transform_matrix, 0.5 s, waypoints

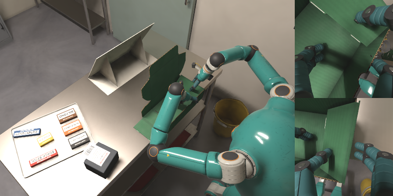R 499 -109 69, 32 15 -94, 23 -97 -8, 49, tips 0 -35 145, 12 31 147, -12 31 147. L 472 -9 37, 0 -49 -87, -81 -51 29, 91, tips 0 56 145, 12 -51 147, -12 -53 144. Base. Camera 63 755 1158, 41 -45 -79, -74 -67 0
right matrix: 0.920 0.229 0.318 0.499 0.188 -0.970 0.155 -0.109 0.344 -0.083 -0.935 0.069; gripper: 0.049; thumb: 0.000 -0.035 0.145; index: 0.012 0.031 0.147; middle: -0.012 0.031 0.147
left matrix: 0.582 -0.813 -0.002 0.472 -0.710 -0.507 -0.488 -0.009 0.396 0.285 -0.873 0.037; gripper: 0.091; thumb: 0.000 0.056 0.145; index: 0.012 -0.051 0.147; middle: -0.012 -0.053 0.144
base: 0.000 0.000 0.000

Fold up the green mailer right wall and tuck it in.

right matrix: 0.978 0.017 0.210 0.488 0.016 -1.000 0.004 -0.107 0.210 0.000 -0.978 0.057; gripper: 0.034; thumb: 0.000 -0.026 0.145; index: 0.012 0.025 0.146; middle: -0.012 0.023 0.146
left matrix: 0.614 -0.789 -0.038 0.471 -0.694 -0.516 -0.502 -0.010 0.376 0.334 -0.864 0.026; gripper: 0.088; thumb: 0.000 0.053 0.145; middle: -0.012 -0.051 0.147
